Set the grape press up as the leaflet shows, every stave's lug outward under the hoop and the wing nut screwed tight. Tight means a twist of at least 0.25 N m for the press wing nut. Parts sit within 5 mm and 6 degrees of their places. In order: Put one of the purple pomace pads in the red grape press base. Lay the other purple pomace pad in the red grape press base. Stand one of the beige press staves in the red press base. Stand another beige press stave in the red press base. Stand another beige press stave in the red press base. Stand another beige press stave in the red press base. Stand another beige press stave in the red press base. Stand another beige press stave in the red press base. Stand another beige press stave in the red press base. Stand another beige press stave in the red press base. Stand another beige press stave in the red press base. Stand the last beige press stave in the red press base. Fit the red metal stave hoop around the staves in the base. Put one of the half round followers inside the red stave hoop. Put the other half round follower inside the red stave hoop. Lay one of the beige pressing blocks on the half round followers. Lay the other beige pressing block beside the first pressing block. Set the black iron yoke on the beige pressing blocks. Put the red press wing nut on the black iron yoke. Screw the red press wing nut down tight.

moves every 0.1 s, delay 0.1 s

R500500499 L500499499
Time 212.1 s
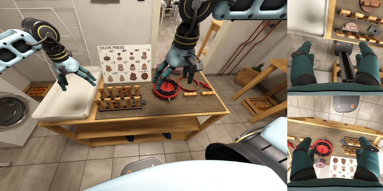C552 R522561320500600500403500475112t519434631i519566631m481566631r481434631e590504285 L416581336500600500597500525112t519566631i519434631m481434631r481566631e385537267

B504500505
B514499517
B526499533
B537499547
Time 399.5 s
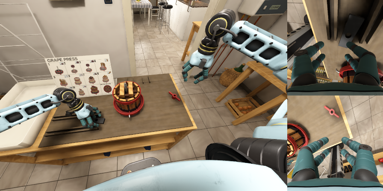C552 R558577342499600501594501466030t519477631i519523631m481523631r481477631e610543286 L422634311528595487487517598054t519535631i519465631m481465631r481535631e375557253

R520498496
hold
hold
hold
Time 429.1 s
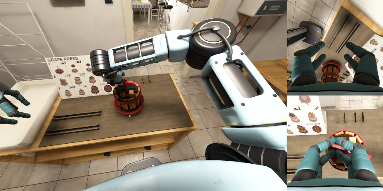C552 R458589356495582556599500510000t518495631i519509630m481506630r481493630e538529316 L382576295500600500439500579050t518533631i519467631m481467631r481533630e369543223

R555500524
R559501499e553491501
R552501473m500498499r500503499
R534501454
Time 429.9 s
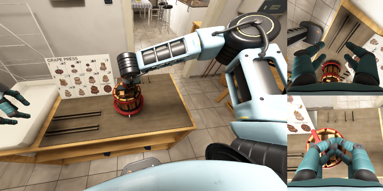C552 R476589347493582558599501511000t518495631i519509630m481506630r481493630e552524316 L381576295500600500439500579050t518533631i519467631m481467631r481533630e368543223

R444502501
R451501524
R468500544r500502499
R492499553
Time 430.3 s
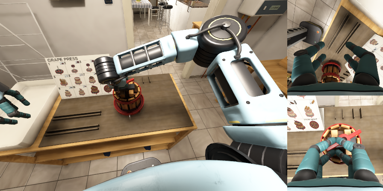C552 R460590348495582557599499510000t518495631i519509630m481507630r481494630e537528316 L381576295500600500439500579050t518533631i519467631m481467631r481533630e369543223

R518500553
R540499542
R555500522e548494504
R559501498
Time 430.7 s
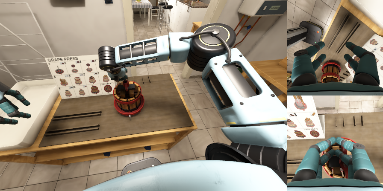C552 R465590363494582557599500510000t518495631i519509630m481505630r481493631e545529318 L382576295500600500439500579050t518533631i519467631m481467631r481533630e369543223

R551502472
R534502454
R510502443
R486502445
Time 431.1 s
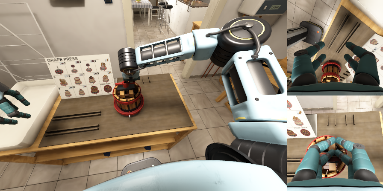C552 R479590355493582557599501511000t518496631i519509630m481506630r481492631e557526316 L381576295500600500439500579050t518533631i519467631m481467631r481533630e368543222

R463502457m500498499
R449502478
R444501503
R452501526
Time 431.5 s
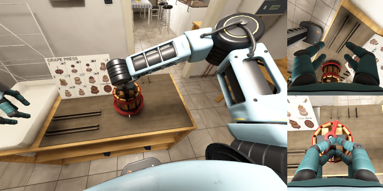C552 R465591344494582557599500510000t518495631i519509630m481507630r481494630e542526317 L381576295500600500439500579050t518533631i519467631m481467631r481533630e368543223

R470500545
R494500553
R520499553
R541500541
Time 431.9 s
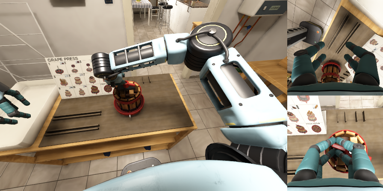C552 R458591357495582556599500510000t518495631i519509630m481506630r481493630e538530317 L382576295500600500439500579050t518533631i519467631m481467631r481533630e369543223

R556500521e548494504
R559501496
R551501471
R533502454
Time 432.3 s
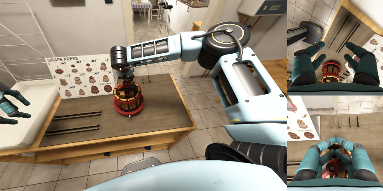C552 R474591363494582557599500511000t518496631i519509630m481505629r481492630e553528317 L382576295500600500439500579050t518533631i519467631m481467631r481533630e368543222

R509502444
R487502447m500499499
R470502459
R460501476m500498499
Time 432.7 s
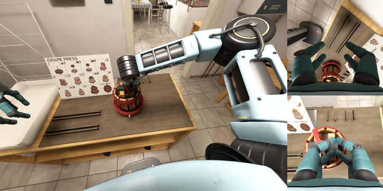C552 R475592345493582557599501511000t518495631i519509630m481507630r481494630e552526317 L381576295500600500439500579050t518533631i519467631m481467631r481533630e368543223

R457501494
R461500507
R470500515
R479500518
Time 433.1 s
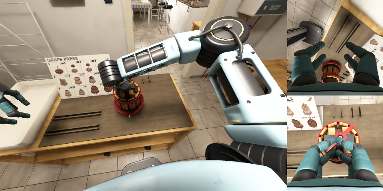C552 R463592345495582557599500510000t518495631i519509630m481507630r481494630e539528316 L381576295500600500439500579050t518533631i519467631m481467631r481533630e368543223

R487499518
R493499515
R497499510
hold
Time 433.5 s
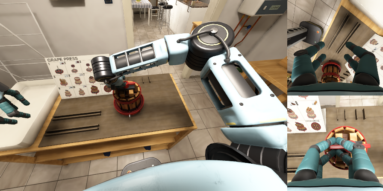C552 R458592350494583556599500510000t518495631i519509630m481509630r481495630e536529317 L381576295500600500439500579050t518533631i519467631m481467631r481533630e368543223

hold
hold
hold
R501499500m500494499
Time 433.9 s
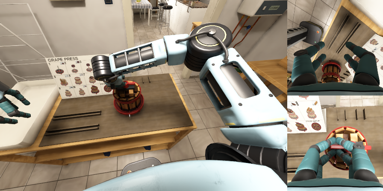C552 R458592350494583556599500510000t518495631i519509630m481509630r481495630e535530317 L381576295500600500439500579050t518533631i519467631m481467631r481533630e368543224

R501497495
R501489492m500494498r500502499
R501479487t500501499i500497499
R500471475498500500500t500493500i500505500m500505500r500493501
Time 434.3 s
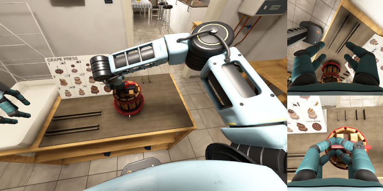C552 R458590347494582557599500510000t518495631i519509630m481507630r481494630e537528315 L381576295500600500439500579050t518533631i519467631m481467631r481533630e368543222

R498468462495500499500t500477502i500520502m500522502r500477503e496481492
R493471447492500499500t500471501i500530501m500533501r500467501
R490476436489500498500t500472500r500471500
R487480430487500498500r500482499
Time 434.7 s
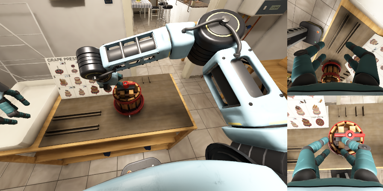C552 R456580333494586551599500511047t518468632i519532632m481533632r481467632e534522313 L381576295500600500439500579050t518533631i519467631m481467631r481533630e368543223

R487481429487500498500t500493499m500507499r500493499
R489483435488500498500
R492486445489500499500
R495490460492500499500
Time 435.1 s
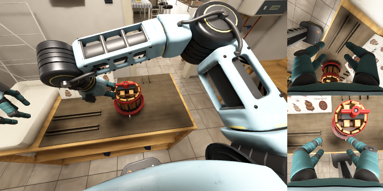C552 R451574310496592538599500511061t518461631i519539631m481539631r481461631e528519310 L382576295500600500439500579050t518533631i519467631m481467631r481533630e368543223

R497493473494500500500m500499500r500501500
R499496485
R500498492i500499500
Rm500499500r500501500
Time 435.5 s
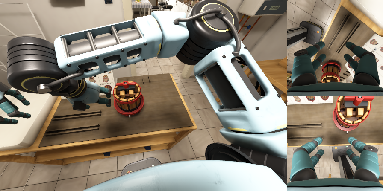C552 R450573304496594535599500511061t518461631i519539631m481539631r481461631e526519309 L382576295500600500439500579050t518533631i519467631m481467631r481533630e368543223

hold
hold
hold
hold
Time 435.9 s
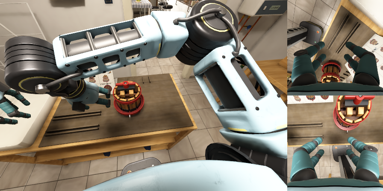C552 R450573304496594534599500511060t518461631i519538631m481539631r481461631e526519309 L382576295500600500439500579050t518533631i519467631m481467631r481533630e368543223

hold
hold
hold
hold
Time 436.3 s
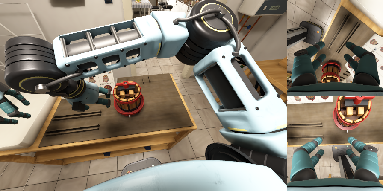C552 R450573304496594534599500511060t518461631i519538631m481539631r481461631e526519309 L382576295500600500439500579050t518533631i519467631m481467631r481533630e368543223

done
